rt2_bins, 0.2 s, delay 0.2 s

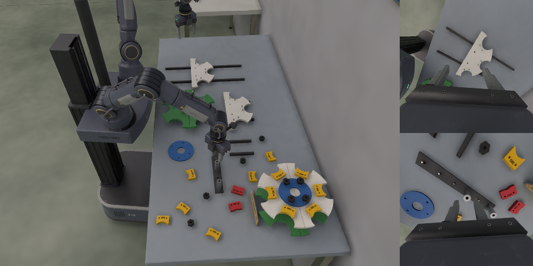R 541 -310 923, 0 0 -100, 75 -66 0, 34. L 330 425 1092, 0 0 -100, 84 55 0, 81. Base. Camera 550 -1182 2036, -6 67 -74, 100 8 -1

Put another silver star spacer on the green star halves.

0 128 128 128 128 128 128 175 128 128 128 128 128 128 67 128 128 128
